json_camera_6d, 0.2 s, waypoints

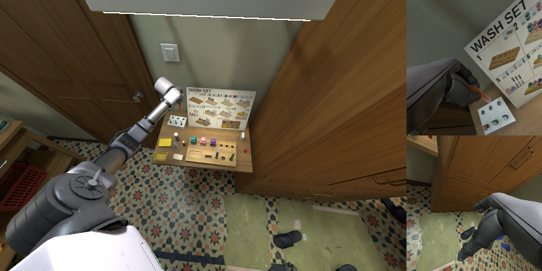R 310 581 556, 0 50 87, 71 -61 35, 96, tips 15 -12 123, 26 105 124, 5 106 125, -16 106 122, -40 102 103. L -150 -219 866, 0 50 87, -19 85 -49, 8, tips 15 -35 124, 21 -57 126, 5 -58 125, -12 -43 56, -28 -39 51. Base. Head 45 60. Camera 856, 0 -50 -87
{"right": {"position": [0.310, 0.581, 0.556], "rotation": [-0.704, -0.615, 0.355, 0.711, -0.609, 0.353], "gripper": 0.096, "thumb": [0.015, -0.012, 0.123], "index": [0.026, 0.105, 0.124], "middle": [0.005, 0.106, 0.125], "ring": [-0.016, 0.106, 0.122], "little": [-0.040, 0.102, 0.103]}, "left": {"position": [-0.150, -0.219, 0.866], "rotation": [0.981, 0.169, -0.096, -0.194, 0.849, -0.492], "gripper": 0.008, "thumb": [0.015, -0.035, 0.124], "index": [0.021, -0.057, 0.126], "middle": [0.005, -0.058, 0.125], "ring": [-0.012, -0.043, 0.056], "little": [-0.028, -0.039, 0.051]}, "base": [0.000, 0.000, 0.000], "head": [0.790, 1.046]}

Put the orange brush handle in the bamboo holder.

{"right": {"position": [0.310, 0.581, 0.556], "rotation": [-0.704, -0.615, 0.355, 0.711, -0.609, 0.352], "gripper": 0.096, "thumb": [0.015, -0.012, 0.123], "index": [0.026, 0.105, 0.124], "middle": [0.005, 0.106, 0.125], "ring": [-0.016, 0.106, 0.122], "little": [-0.040, 0.102, 0.103]}, "left": {"position": [-0.151, -0.219, 0.866], "rotation": [0.981, 0.169, -0.096, -0.194, 0.849, -0.492], "gripper": 0.000, "thumb": [0.017, -0.049, 0.119], "index": [0.020, -0.048, 0.122], "middle": [0.005, -0.052, 0.122], "ring": [-0.012, -0.043, 0.056], "little": [-0.027, -0.039, 0.052]}, "base": [-0.001, 0.000, 0.000], "head": [0.790, 1.045]}
